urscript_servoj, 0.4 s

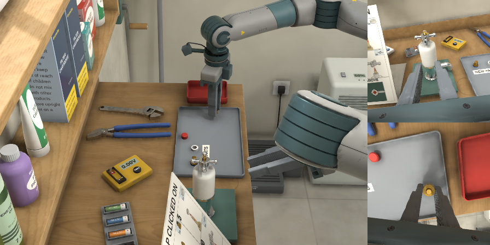R joints 90 41 -92 78 -90 88 -133, 708 -326 878, 0 0 -100, -18 -98 0, 24. L joints 112 6 -117 137 46 -109 142, 566 42 1010, 90 14 -42, 16 -99 0, 26. Torso joints 641. Base. Camera 554 853 1775, 16 -76 -62, -98 -20 -1
servoj([1.5625, 0.7204, -1.6022, 1.3555, -1.5726, 1.5338, -2.3258]) # right
rq_move(206) # right
servoj([1.9560, 0.1000, -2.0446, 2.3965, 0.7983, -1.9000, 2.4767]) # left
rq_move(203) # left
set_torso([0.641])
set_base([0.000, 0.000, 0.0000])

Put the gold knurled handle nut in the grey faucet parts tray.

servoj([1.5625, 0.7168, -1.6019, 1.3539, -1.5727, 1.5340, -2.3239]) # right
rq_move(255) # right
servoj([1.9549, 0.1034, -2.0480, 2.3987, 0.7940, -1.8994, 2.4768]) # left
set_base([0.000, 0.000, 0.0004])
